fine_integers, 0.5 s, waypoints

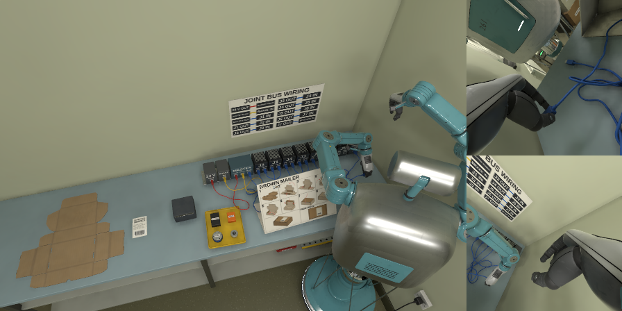R 373 108 608, 6 -15 -99, 92 39 0, 14, tips 15 26 124, 15 67 126, 7 43 74. L 436 84 99, 10 -19 -98, 88 47 0, 4, tips 15 -33 124, 16 -58 125, 7 -45 63. Base. Camera -715 355 1492, 57 27 -78, 38 -93 -5
37342,10845,60847,16638,25065,-1339,1423,1500,2606,12396,1484,6731,12556,650,4327,7435,43631,8366,9920,15175,25292,-1634,387,1512,-3267,12369,1586,-5791,12497,689,-4519,6254,0,0,0

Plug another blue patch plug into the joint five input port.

37354,10855,60811,16640,25061,-1347,1459,1504,2601,12367,1467,6696,12551,615,4354,7375,46617,11363,10197,7060,28447,-706,0,1717,-4944,11807,1870,-4166,11841,684,-4472,6294,-10,-1,0
